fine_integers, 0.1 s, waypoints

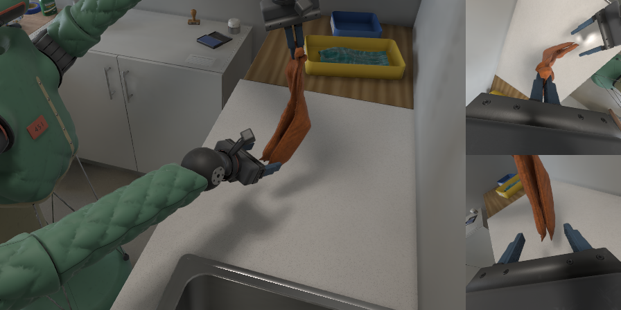R 778 -140 169, 54 73 -41, 78 -62 -9, 79. L 832 -56 402, 25 4 -97, -95 -16 -26, 5. Base. Camera 792 -895 840, -8 74 -66, 99 12 2
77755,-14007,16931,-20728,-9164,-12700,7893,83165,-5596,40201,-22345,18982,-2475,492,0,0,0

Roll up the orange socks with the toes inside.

79418,-11593,15702,-20712,-9098,-12748,7893,83099,-5657,40237,-22415,18894,-2483,360,7,4,11
